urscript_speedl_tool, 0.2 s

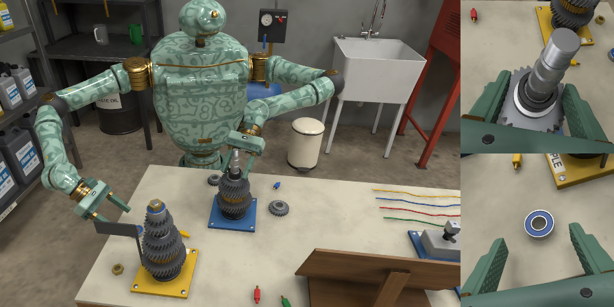R -324 698 658, 75 65 -14, -19 0 -98, 69. L 22 577 736, -34 64 -69, -90 1 44, 58. Base. Camera 1534, 1 57 82, 100 -1 0

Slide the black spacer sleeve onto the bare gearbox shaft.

speedl(in_tool([0.000, 0.000, 0.000, 0.00, 0.00, 0.00]), a=5) # right
rq_move(94) # right
speedl(in_tool([0.000, 0.000, 0.000, 0.00, 0.00, 0.00]), a=5) # left
rq_move(116) # left
set_base([0.000, 0.000, 0.00])
